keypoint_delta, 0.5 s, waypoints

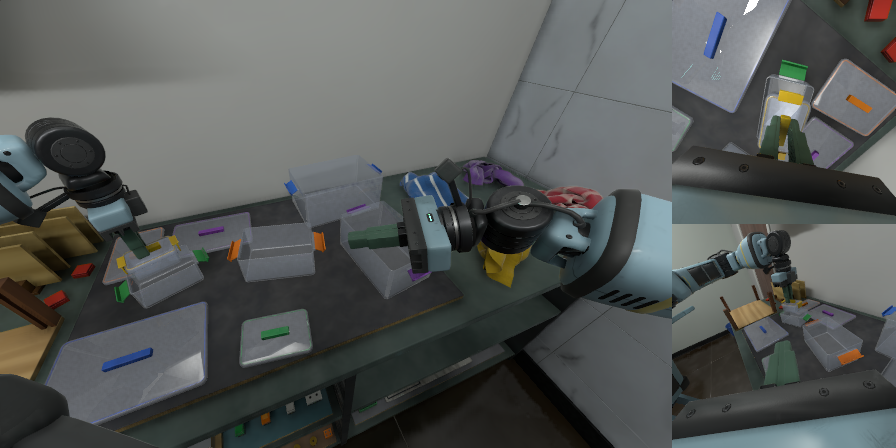R 32 260 271, -96 25 9, 9 0 100, 0. L -387 352 341, 0 100 -1, -65 0 76, 12. Base. Camera 485, 0 64 76, 100 0 0

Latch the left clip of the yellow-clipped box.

R500500501500500493500500502 L500547502510500491495500510 B499500500
